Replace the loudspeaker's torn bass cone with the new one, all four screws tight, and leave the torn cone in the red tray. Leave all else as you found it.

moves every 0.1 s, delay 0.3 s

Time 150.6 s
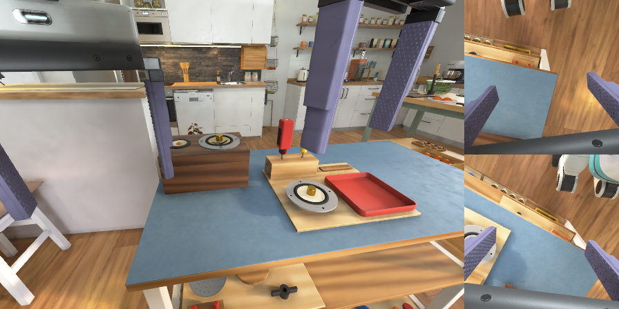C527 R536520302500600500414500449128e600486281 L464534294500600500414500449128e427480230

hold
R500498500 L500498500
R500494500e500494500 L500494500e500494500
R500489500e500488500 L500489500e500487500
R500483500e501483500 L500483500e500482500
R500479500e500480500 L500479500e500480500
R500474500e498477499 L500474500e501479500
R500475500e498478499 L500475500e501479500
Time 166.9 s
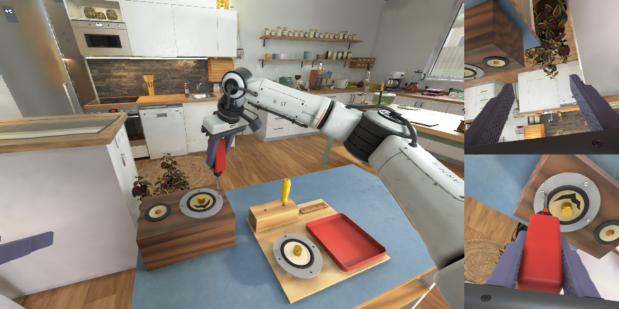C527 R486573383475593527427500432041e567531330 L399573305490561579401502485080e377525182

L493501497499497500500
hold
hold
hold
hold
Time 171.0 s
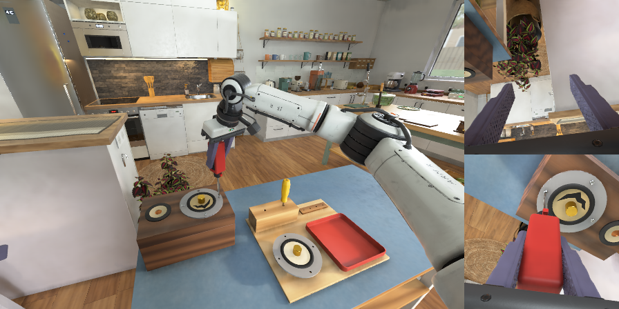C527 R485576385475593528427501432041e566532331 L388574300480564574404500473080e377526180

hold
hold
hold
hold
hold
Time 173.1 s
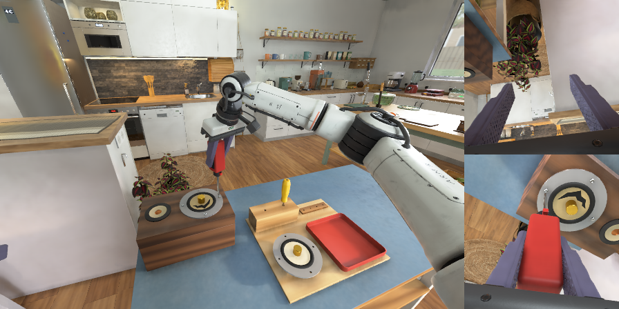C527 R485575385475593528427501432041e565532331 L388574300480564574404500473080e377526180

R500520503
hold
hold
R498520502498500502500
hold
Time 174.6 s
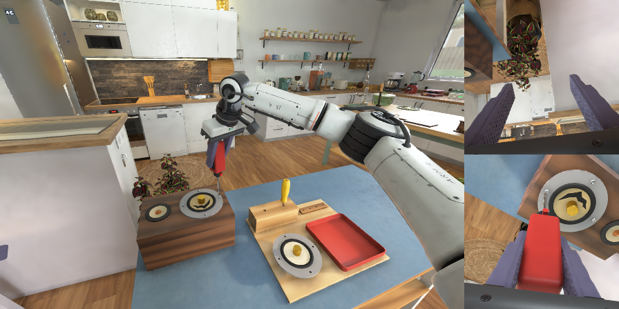C527 R485575386475593528427501432041e565532331 L388575300480564574404500473080e377526180

hold
hold
hold
R497517503
hold
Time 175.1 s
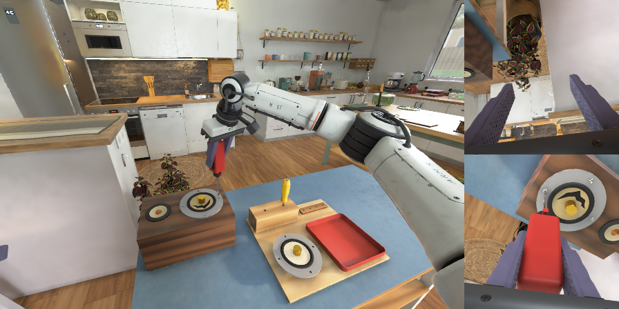C527 R485575385475593527427500432041e565531331 L388575300480564574404500473080e377526180

hold
hold
hold
R498517502
hold
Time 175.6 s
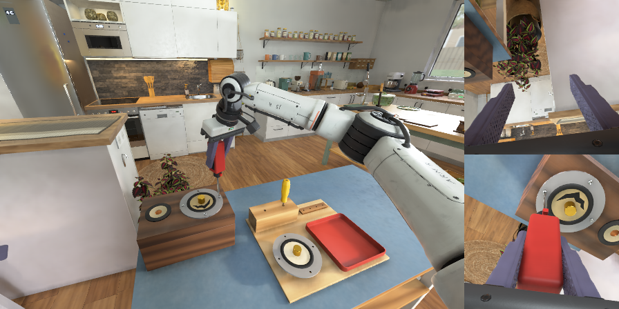C527 R485575386476593527427501432041e564531331 L388574300480564574404500473080e377526180

hold
hold
hold
hold
hold
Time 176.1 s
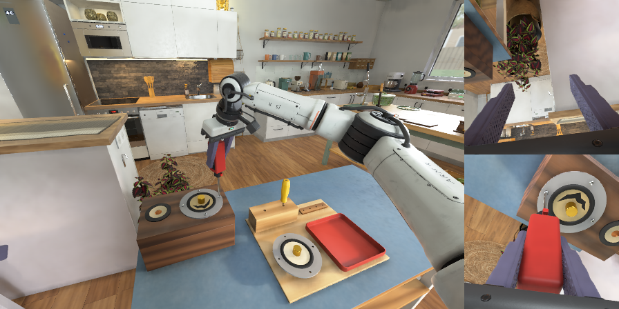C527 R485575386476593528427502432041e565531331 L388575300480564574404500473080e377526180

hold
hold
hold
hold
hold
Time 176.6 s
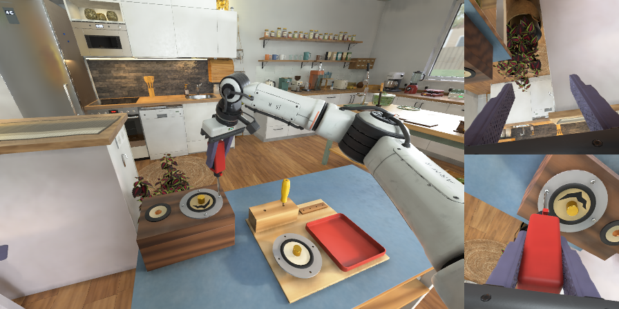C527 R485575386475593528427501432041e565531331 L388575300480564574404500473080e377526180

hold
hold
hold
hold
hold
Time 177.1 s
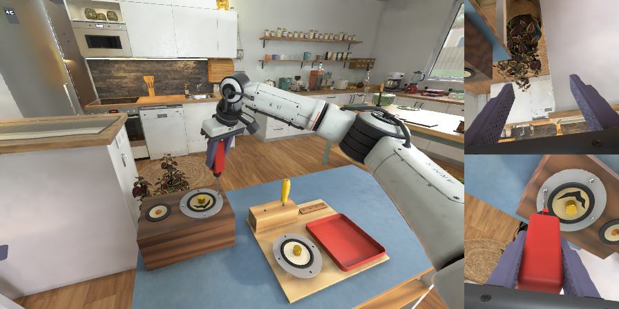C527 R485575385475593527427500432041e565531331 L388575300480564574404500473080e377526180

hold
hold
hold
hold
hold
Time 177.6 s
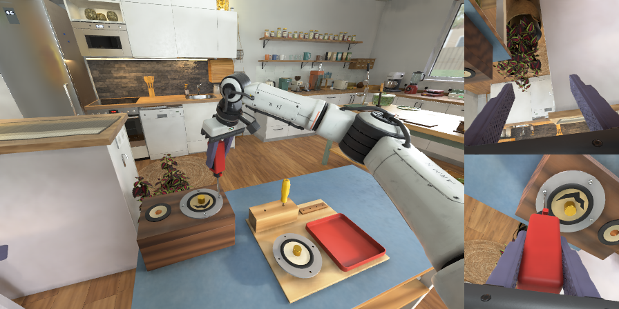C527 R486575386476593527427501432041e564531331 L388574300480564574404500473080e377526180

hold
hold
hold
hold
hold
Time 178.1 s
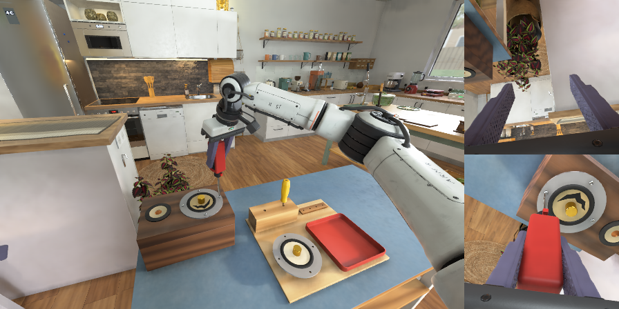C527 R485575386476593528427502432041e565531331 L388575300480564574404500473080e377526180

hold
hold
hold
hold
hold
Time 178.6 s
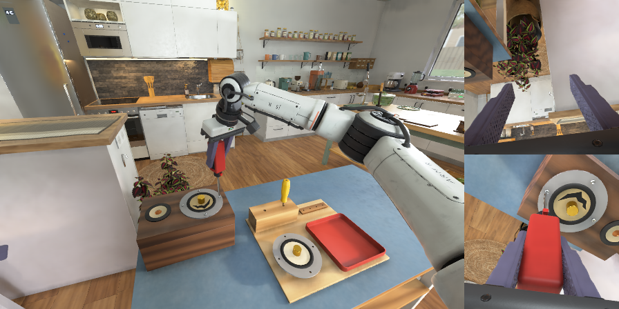C527 R485575386475593528427501432041e565531331 L388575300480564574404500473080e377526180

hold
hold
hold
hold
hold
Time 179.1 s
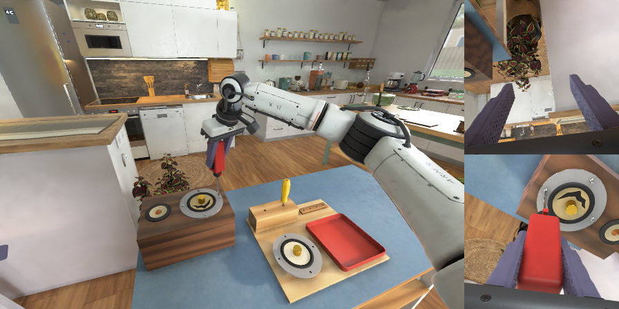C527 R485575385475593527427500432041e565531331 L388575300480564574404500473080e377526180

hold
hold
hold
hold
hold
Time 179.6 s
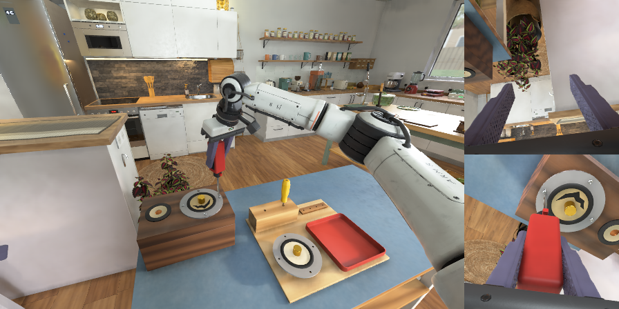C527 R486575386476593527427501432041e564531331 L388574300480564574404500473080e377526180

hold
hold
hold
hold
hold
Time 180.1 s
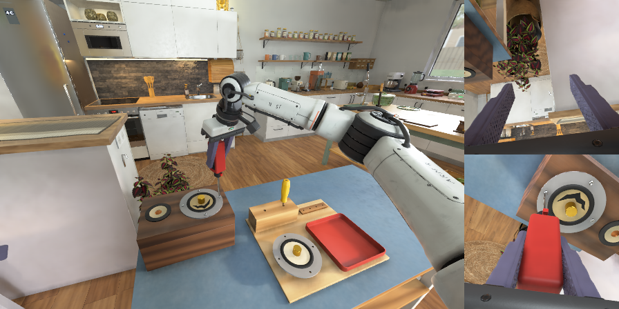C527 R485575386476593528427501432041e565531331 L388575300480564574404500473080e377526180

hold
hold
hold
hold
hold
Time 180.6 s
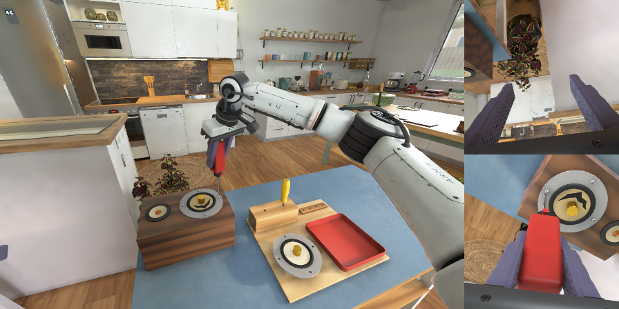C527 R485575386475593528427501432041e565531331 L388575300480564574404500473080e377526180

hold
hold
hold
hold
hold
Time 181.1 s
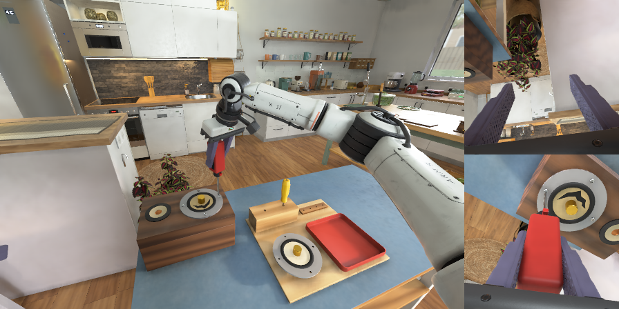C527 R485575385475593527427500432041e565531331 L388575300480564574404500473080e377526180

hold
hold
hold
hold
hold
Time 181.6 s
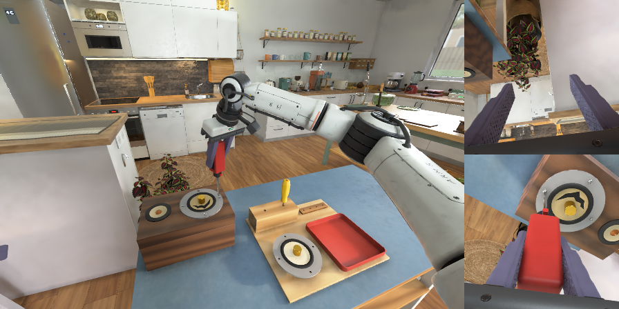C527 R485575385476593527427501432041e564531331 L388574300480564574404500473080e377526180

hold
hold
hold
hold
hold
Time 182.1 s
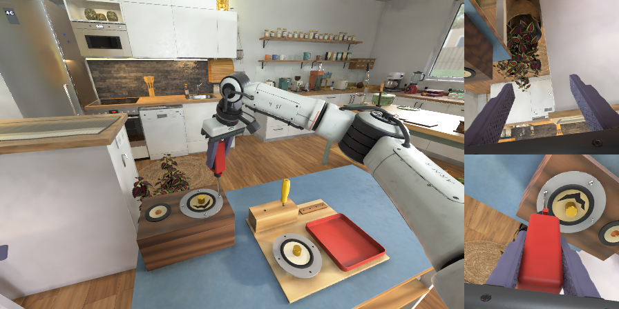C527 R485575386476593528427501432041e565531331 L388574300480564574404500473080e377526180

hold
hold
hold
hold
hold
